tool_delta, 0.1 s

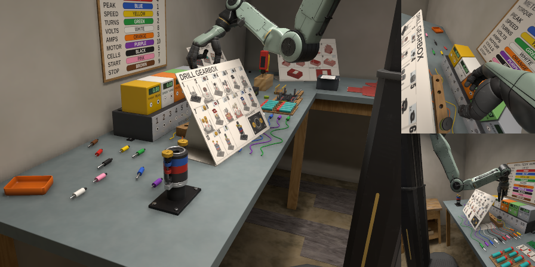R 21 215 1355, 0 100 0, -98 0 -21, 52, tips 19 21 149, 31 91 150, 8 91 150, -13 48 80. Base. Camera 443, 0 34 94, 100 -1 0

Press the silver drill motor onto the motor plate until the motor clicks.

R493491510500500484499t500501500i500499500m500500500r500500500 B500500500
